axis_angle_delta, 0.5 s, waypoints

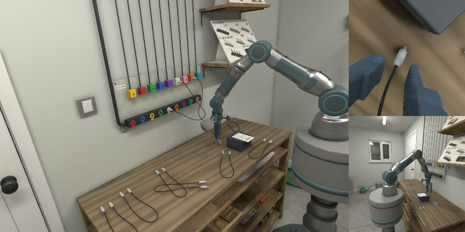R 613 90 65, 4 -7 -100, -39 92 -8, 30. Base. Camera -103 1182 716, 67 -66 -35, -72 -68 -9

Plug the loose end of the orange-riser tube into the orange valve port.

position: 0.6 -0.8 -4.1; rotation: 0.55 0.64 -0.54 9.0
base: 0.0 0.0 0.0
